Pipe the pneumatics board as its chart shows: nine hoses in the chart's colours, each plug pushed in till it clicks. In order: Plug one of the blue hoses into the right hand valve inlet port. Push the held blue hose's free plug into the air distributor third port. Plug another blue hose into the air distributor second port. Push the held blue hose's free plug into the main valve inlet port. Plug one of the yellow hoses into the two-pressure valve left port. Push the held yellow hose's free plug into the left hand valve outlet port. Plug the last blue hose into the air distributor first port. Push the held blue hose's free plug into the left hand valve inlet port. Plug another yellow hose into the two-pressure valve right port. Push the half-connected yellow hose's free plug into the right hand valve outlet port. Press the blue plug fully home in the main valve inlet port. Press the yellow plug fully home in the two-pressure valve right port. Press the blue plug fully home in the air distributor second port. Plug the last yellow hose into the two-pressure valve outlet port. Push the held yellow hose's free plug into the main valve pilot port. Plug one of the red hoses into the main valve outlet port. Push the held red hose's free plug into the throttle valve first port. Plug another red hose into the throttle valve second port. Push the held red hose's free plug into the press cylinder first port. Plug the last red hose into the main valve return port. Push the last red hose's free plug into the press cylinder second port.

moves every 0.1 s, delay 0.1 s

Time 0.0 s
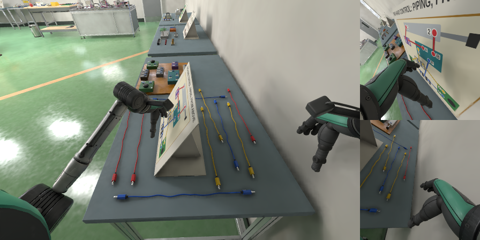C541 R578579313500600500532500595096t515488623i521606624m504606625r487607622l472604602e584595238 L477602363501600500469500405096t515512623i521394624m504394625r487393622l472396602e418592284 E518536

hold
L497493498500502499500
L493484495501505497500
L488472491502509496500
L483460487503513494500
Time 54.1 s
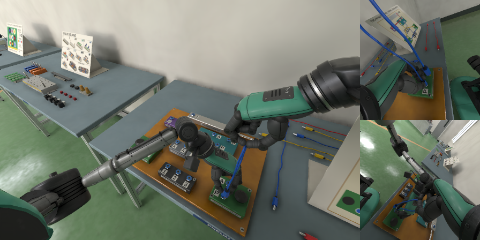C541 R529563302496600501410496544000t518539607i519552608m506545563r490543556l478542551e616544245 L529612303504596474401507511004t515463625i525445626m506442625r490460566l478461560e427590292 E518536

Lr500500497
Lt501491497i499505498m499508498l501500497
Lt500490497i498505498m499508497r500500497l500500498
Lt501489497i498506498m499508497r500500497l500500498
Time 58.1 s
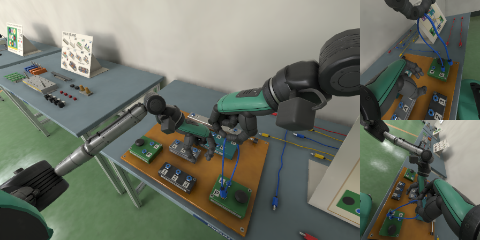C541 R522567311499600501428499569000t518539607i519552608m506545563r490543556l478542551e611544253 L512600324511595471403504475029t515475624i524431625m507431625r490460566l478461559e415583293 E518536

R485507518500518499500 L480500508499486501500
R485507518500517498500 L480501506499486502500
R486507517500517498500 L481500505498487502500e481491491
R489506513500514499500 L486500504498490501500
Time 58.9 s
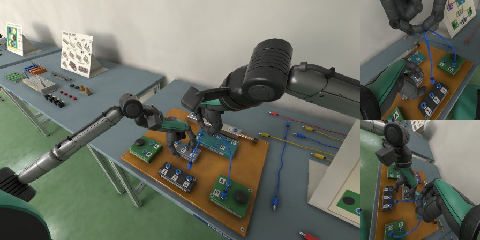C541 R512571323501600500460501591000t518539607i519552608m506545563r490543556l478542551e599541267 L500601329518594472415500447029t515475624i524431625m507431625r490460566l478461559e402579286 E518536

hold
hold
hold
hold
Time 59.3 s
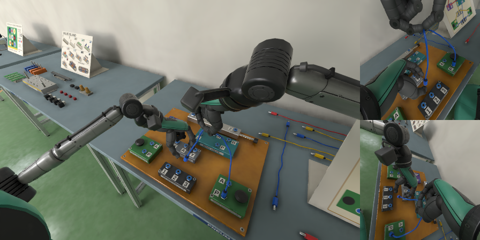C541 R512571323501600500460501591000t518539607i519552608m506545563r490543556l478542551e599541267 L500601329518594472415500447029t515475624i524431625m507431625r490460566l478461559e402579286 E518536

hold
hold
hold
hold
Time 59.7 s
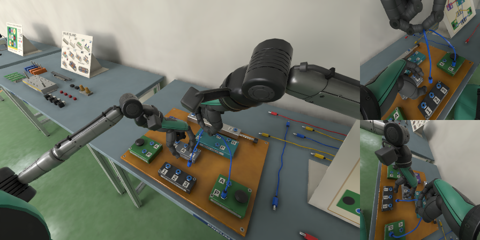C541 R512571323501600500460501591000t518539607i519552608m506545563r490543556l478542551e599541267 L500601329518594472415500448029t515475624i524431625m507431625r490460566l478461559e402579286 E518536

hold
hold
hold
hold
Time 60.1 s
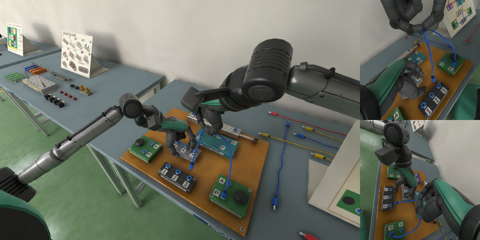C541 R512571323501600500460501591000t518539607i519552608m506545563r490543556l478542551e599541267 L500601329518594472415500448029t515475624i524431625m507431625r490460566l478461559e402579286 E518536

hold
hold
hold
hold
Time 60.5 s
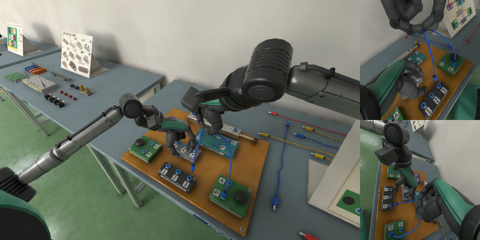C541 R512571323501600500460501591000t518539607i519552608m506545563r490543556l478542551e599541267 L500601329518594472415500448029t515475624i524431625m507431625r490460566l478461559e402579286 E518536

hold
hold
hold
hold
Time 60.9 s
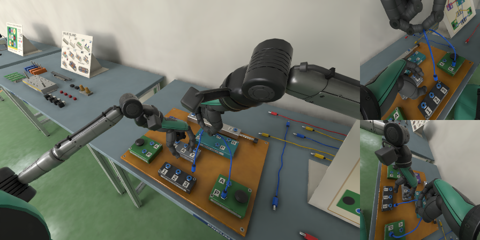C541 R512571323501600500460501591000t518539607i519552608m506545563r490543556l478542551e599541267 L500601329518594472415500448029t515475624i524431625m507431625r490460566l478461559e402579286 E518536

hold
hold
hold
hold
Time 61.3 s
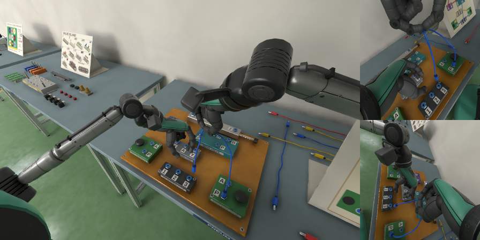C541 R512571323501600500460501591000t518539607i519552608m506545563r490543556l478542551e599541267 L500601329518594472415500448029t515475624i524431625m507431625r490460566l478461559e402579286 E518536

L506505494500500502500
L512510488499500504500
L515513484499500504500
L516513483499500503500
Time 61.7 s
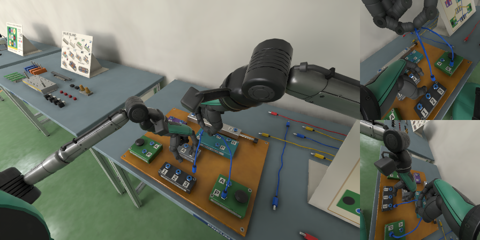C541 R512571323501600500460501591000t518539607i519552608m506545563r490543556l478542551e599541267 L503604325514595471415497448029t515475624i524431625m507431625r490460566l478461559e404580287 E518536

L513510485
L508506489
L503503494
L501500497
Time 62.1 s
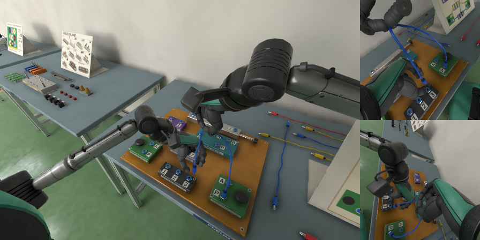C541 R512571323501600500460501591000t518539607i519552608m506545563r490543556l478542551e599541267 L507608319512595470415495448029t515475624i524431625m507431625r490460566l478461559e407583286 E518536

hold
hold
L502500498
L503501496
L502500496
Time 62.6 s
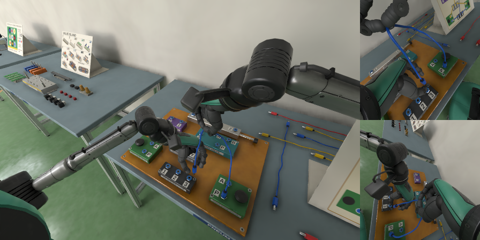C541 R512571323501600500460501591000t518539607i519552608m506545563r490543556l478542551e599541267 L508607319513595470415495448029t515475624i524431625m507431625r490460566l478461559e407583286 E518536

hold
hold
hold
Lt500496500i500505500m500505500
L500499501
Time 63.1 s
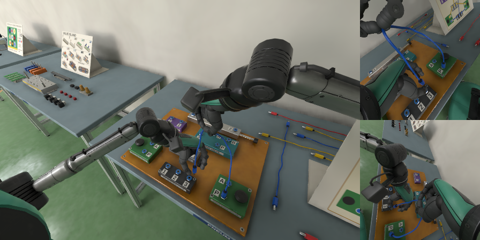C541 R512571323501600500460501591000t518539607i519552608m506545563r490543556l478542551e599541267 L508608318513595470415495448029t515475624i524431625m507431625r490460566l478461559e407584286 E518536

Lt500496500i500505500m500505500
Lt500496500i500506500m500505500
Lt500496500i500505500m500505500
Lt500496500i500506500m500505500
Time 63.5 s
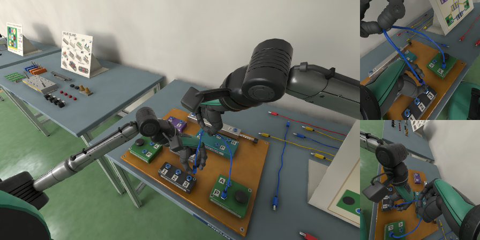C541 R512571323501600500460501591000t518539607i519552608m506545563r490543556l478542551e599541267 L508607318513595470415495448017t515470624i524438626m507438625r490460566l478461559e407584286 E518536

Lt500496500i500506500m500505500
Lt500496500i500506500m500505500
Lt500496500i500506500m500506500
Lt500497499i499502499m500502499
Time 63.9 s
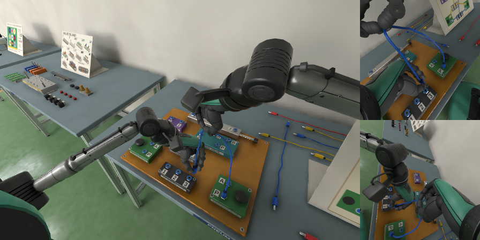C541 R512571323501600500460501591000t518539607i519552608m506545563r490543556l478542551e599541267 L508607318513595470415495448008t516467625i524445626m507443626r490460566l478461559e407584286 E518536

Lt500490497i498504498m499504497r500500498l501500499
Lt501483494i498506497m499506496r500500497l501499497
Lt502483494i498507497m499508496
R497500498 L498500499501500500500t502483494i498508497m500509496r500500497l501500497
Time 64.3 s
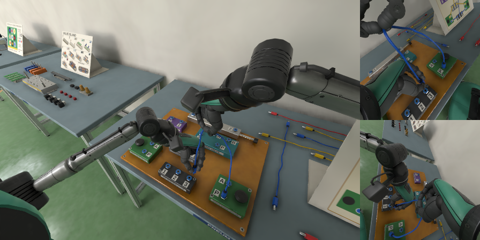C541 R512571323501600500460501591000t518539607i519552608m506545563r490543556l478542551e599541267 L508607318513595470415495448005t515465624i523446625m506443625r490460564l479460557e407584286 E518536

R493502495 L495499498503500499500r500500497l500500498
R489504492 L492498497505500497500l500500498
R486507491 L490501496507500497500i499508497r500500497l500500498
R487509492 L491503496507500497500
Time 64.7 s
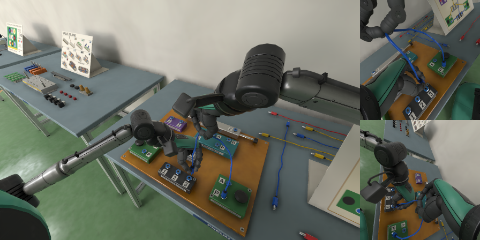C541 R509573320501600500460501591000t518539607i519552608m506545563r490543556l478542551e598542268 L506607317515596476415500447005t515465624i523446625m507443625r490460561l479460554e404582284 E518536

R491511493 L494506497504500498500r500499497l500499498
R495511494501500500500 L498506499
hold
Li498507497r499499498l500499499
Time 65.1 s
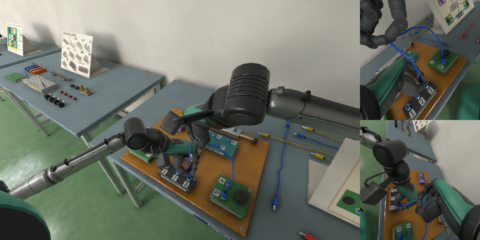C541 R505577317501600501460500591000t518539607i519552608m506545563r490543556l478542551e596544270 L504610317517597480415505447005t515465624i524447625m507443625r491459558l479459552e399581280 E518536

hold
hold
R500504500 L499501499502500499500r500498499
R500508500 L500503498504500498500
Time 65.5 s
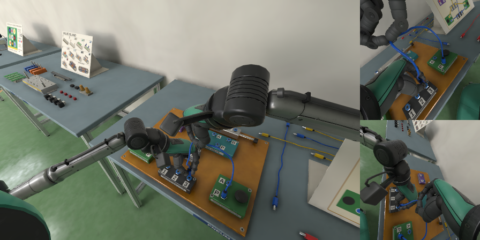C541 R505577318501600501460500591000t518539607i519552608m506545563r490543556l478542551e596544270 L504610317518597481415505447005t515465624i524447625m507443625r490458556l478458551e399581280 E518536

R500508500 L500503498503500499500
R500508500 L500503500
R500509500 L500505500
R500509500 L500506500
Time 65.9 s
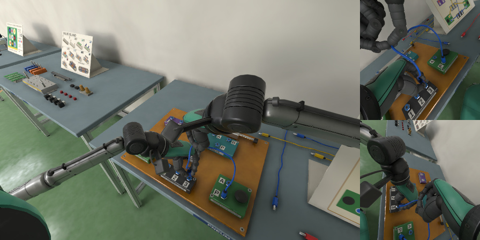C541 R505581318501600501460500591000t518539607i519552608m506545563r490543556l478542551e596546269 L504611317519597484415508448005t515465624i524447625m507443625r490457556l478458551e398581278 E518536

R500506500
L500501500
hold
hold
L499503500
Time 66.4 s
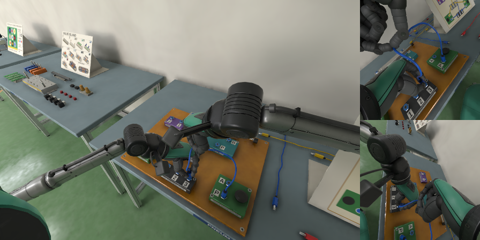C541 R505583318501600501460500591000t518539607i519552608m506545563r490543556l478542551e596547269 L504612317519597484415508448004t515465624i524447625m507443625r490457556l478458551e398581278 E518536

L499507499
L499510499i498506498m498510495
L499512499
L499512500
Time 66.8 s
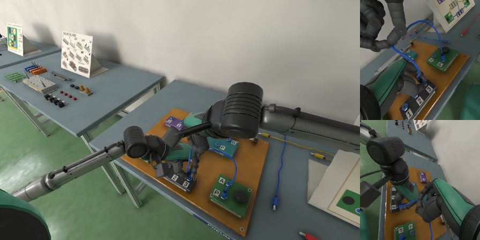C541 R505583318501600501460500591000t518539607i519552608m506545563r490543556l478542551e596547269 L504614316519597484415508448004t516464624i524447625m507443625r490457556l478458551e397581277 E518536

L499512500
hold
Lt499485495i499508497m501508497
hold
